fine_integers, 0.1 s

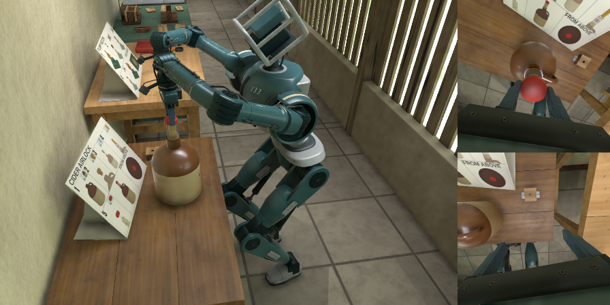R 402 -246 334, -1 0 -100, 0 -100 0, 110. L 433 23 347, 1 -1 -100, 0 -100 1, 48. Base. Camera 595 1160 1006, -26 -77 -58, -95 32 -1
40160,-24612,33394,31406,-66,-97,10976,43309,2320,34681,31362,-23,189,4791,0,0,0

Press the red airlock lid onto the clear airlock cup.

40209,-24604,33397,31396,-62,-96,10976,43303,2327,34178,31375,-15,83,6092,16,13,2
